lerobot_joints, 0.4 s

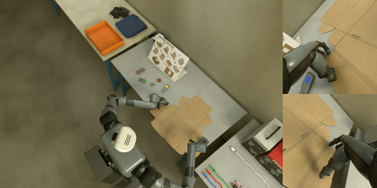R joints 27 53 -47 95 37 -53 37, 603 -257 820, -10 -3 -99, 98 16 -10, 68, tips 17 -13 122, 28 99 125, 6 44 75, -13 40 67. L joints 23 49 -46 99 33 -57 40, 576 219 807, -13 1 -99, -98 16 13, 33, tips 17 -13 110, 27 -81 112, 6 -44 75, -13 -40 67. Torso joints 699. Base. Camera 25 -288 2438, 26 39 -88, 80 -59 -3
{"right_j1.pos": 26.7, "right_j2.pos": 52.6, "right_j3.pos": -46.6, "right_j4.pos": 95.2, "right_j5.pos": 37.1, "right_j6.pos": -53.2, "right_j7.pos": 37.3, "right_grip.pos": 71, "right_thumb_x.pos": 16.8, "right_thumb_y.pos": -13.0, "right_thumb_z.pos": 121.8, "right_index_x.pos": 28.3, "right_index_y.pos": 98.9, "right_index_z.pos": 125.2, "right_middle_x.pos": 5.6, "right_middle_y.pos": 43.9, "right_middle_z.pos": 75.1, "right_ring_x.pos": -13.1, "right_ring_y.pos": 40.0, "right_ring_z.pos": 67.3, "left_j1.pos": 23.5, "left_j2.pos": 48.9, "left_j3.pos": -46.1, "left_j4.pos": 98.7, "left_j5.pos": 32.8, "left_j6.pos": -56.9, "left_j7.pos": 40.2, "left_grip.pos": 35, "left_thumb_x.pos": 17.4, "left_thumb_y.pos": -12.7, "left_thumb_z.pos": 110.4, "left_index_x.pos": 27.1, "left_index_y.pos": -81.2, "left_index_z.pos": 111.7, "left_middle_x.pos": 5.6, "left_middle_y.pos": -43.9, "left_middle_z.pos": 75.2, "left_ring_x.pos": -13.1, "left_ring_y.pos": -40.5, "left_ring_z.pos": 67.1, "t1.pos": 698.8, "forward.pos": 0.0, "left.pos": 0.0, "turn_left.pos": 0.0}

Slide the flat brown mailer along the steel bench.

{"right_j1.pos": 20.9, "right_j2.pos": 57.3, "right_j3.pos": -45.4, "right_j4.pos": 103.9, "right_j5.pos": 35.7, "right_j6.pos": -54.5, "right_j7.pos": 40.7, "right_grip.pos": 69, "right_thumb_x.pos": 16.8, "right_thumb_y.pos": -12.7, "right_thumb_z.pos": 121.9, "right_index_x.pos": 28.3, "right_index_y.pos": 94.9, "right_index_z.pos": 126.2, "right_middle_x.pos": 5.6, "right_middle_y.pos": 44.2, "right_middle_z.pos": 75.2, "right_ring_x.pos": -13.1, "right_ring_y.pos": 39.8, "right_ring_z.pos": 67.5, "left_j1.pos": 22.7, "left_j2.pos": 49.7, "left_j3.pos": -46.3, "left_j4.pos": 99.7, "left_j5.pos": 33.2, "left_j6.pos": -56.7, "left_j7.pos": 39.1, "left_grip.pos": 34, "left_thumb_x.pos": 17.5, "left_thumb_y.pos": -12.8, "left_thumb_z.pos": 109.8, "left_index_x.pos": 27.1, "left_index_y.pos": -79.7, "left_index_z.pos": 112.6, "left_middle_x.pos": 5.6, "left_middle_y.pos": -43.4, "left_middle_z.pos": 75.0, "left_ring_x.pos": -13.1, "left_ring_y.pos": -40.5, "left_ring_z.pos": 67.2, "t1.pos": 698.5, "forward.pos": 0.0, "left.pos": 0.0, "turn_left.pos": 0.0}
